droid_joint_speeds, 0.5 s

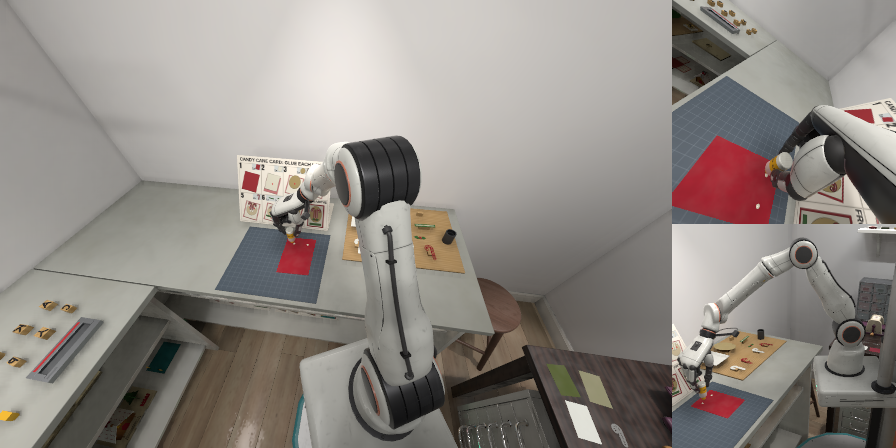R joints -2 27 103 39 47 -108, 644 140 891, 0 0 -100, 50 86 0, 13, tips 21 42 176, 22 88 178, 9 64 89, -14 61 79, -31 59 72. Torso joints 498. Base. Camera 20 134 1566, 66 -20 -73, -29 -96 0

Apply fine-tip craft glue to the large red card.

[-0.17, -0.35, 0.56, 0.33, -0.26, -0.09, 1.00, 0.000, 0.000, 0.000, 0.000, 0.000, 0.000, 0.000, 0.000, 0.000, 0.000, 0.000, 0.000, 0.000, 0.000, 0.000, 0.000, 0.000, 0.000, 0.000]
